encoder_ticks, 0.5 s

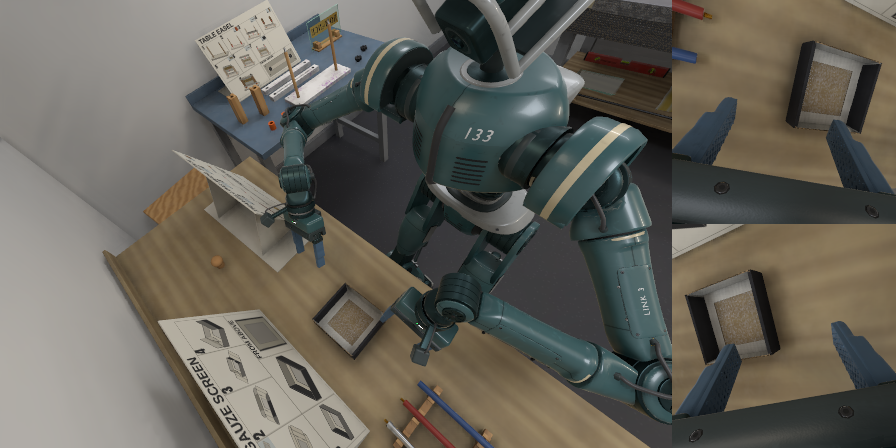R joints 48 48 -54 122 -118 80 57, 431 -131 154, 29 33 -90, 14 -94 -30, 80. L joints 38 52 -45 133 -123 87 75, 390 158 156, 32 -26 -91, 15 -94 31, 80. Torso joints 432. Base. Camera 526 289 846, -24 -53 -81, -78 60 -16
2595,2598,1430,3441,706,2956,2695,80,2481,2634,1531,3558,648,3042,2901,80,432,0,0,2048

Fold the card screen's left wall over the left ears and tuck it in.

2595,2598,1429,3440,705,2955,2695,80,2479,2637,1531,3562,648,3042,2903,80,432,0,0,2048
